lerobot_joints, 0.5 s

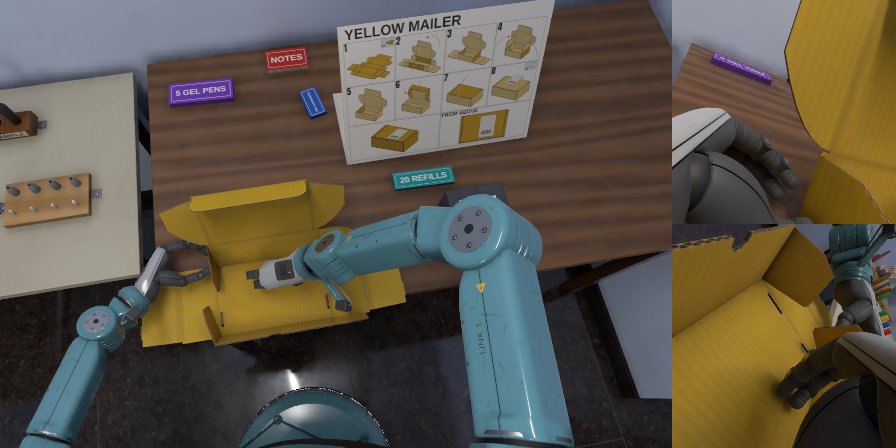R joints 90 16 -137 88 23 -3 42, 447 -26 798, 24 2 -97, 0 100 2, 64, tips 15 7 124, 21 86 125, 4 86 125. L joints 18 27 -31 71 118 -28 -20, 500 122 811, 6 -92 -38, -100 -6 0, 25, tips 14 -28 124, 21 -68 125, 4 -69 125. Torso joints 349. Base. Camera 209 -88 1736, 33 -7 -94, -17 -99 1
{"right_j1.pos": 90.0, "right_j2.pos": 15.9, "right_j3.pos": -137.2, "right_j4.pos": 87.8, "right_j5.pos": 23.4, "right_j6.pos": -2.8, "right_j7.pos": 42.1, "right_grip.pos": 67, "right_thumb_x.pos": 15.1, "right_thumb_y.pos": 7.0, "right_thumb_z.pos": 124.0, "right_index_x.pos": 21.0, "right_index_y.pos": 85.6, "right_index_z.pos": 124.6, "right_middle_x.pos": 3.7, "right_middle_y.pos": 86.3, "right_middle_z.pos": 124.8, "left_j1.pos": 17.8, "left_j2.pos": 27.0, "left_j3.pos": -31.0, "left_j4.pos": 71.4, "left_j5.pos": 118.3, "left_j6.pos": -27.9, "left_j7.pos": -20.4, "left_grip.pos": 27, "left_thumb_x.pos": 14.1, "left_thumb_y.pos": -27.9, "left_thumb_z.pos": 123.8, "left_index_x.pos": 21.0, "left_index_y.pos": -68.0, "left_index_z.pos": 125.4, "left_middle_x.pos": 4.3, "left_middle_y.pos": -68.8, "left_middle_z.pos": 125.5, "t1.pos": 348.7, "forward.pos": 0.0, "left.pos": 0.0, "turn_left.pos": 0.0}

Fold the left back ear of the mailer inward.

{"right_j1.pos": 88.1, "right_j2.pos": 16.3, "right_j3.pos": -136.8, "right_j4.pos": 86.2, "right_j5.pos": 22.7, "right_j6.pos": -2.3, "right_j7.pos": 41.5, "right_grip.pos": 51, "right_thumb_x.pos": 20.1, "right_thumb_y.pos": 10.3, "right_thumb_z.pos": 124.7, "right_index_x.pos": 22.0, "right_index_y.pos": 80.7, "right_index_z.pos": 125.7, "right_middle_x.pos": 3.7, "right_middle_y.pos": 85.7, "right_middle_z.pos": 124.8, "left_j1.pos": 17.3, "left_j2.pos": 25.4, "left_j3.pos": -38.6, "left_j4.pos": 76.9, "left_j5.pos": 114.7, "left_j6.pos": -18.3, "left_j7.pos": -15.7, "left_grip.pos": 31, "left_thumb_x.pos": 15.1, "left_thumb_y.pos": -23.3, "left_thumb_z.pos": 124.8, "left_index_x.pos": 20.8, "left_index_y.pos": -68.4, "left_index_z.pos": 125.1, "left_middle_x.pos": 4.3, "left_middle_y.pos": -68.7, "left_middle_z.pos": 125.8, "t1.pos": 347.8, "forward.pos": 0.0, "left.pos": -0.1, "turn_left.pos": 0.0}
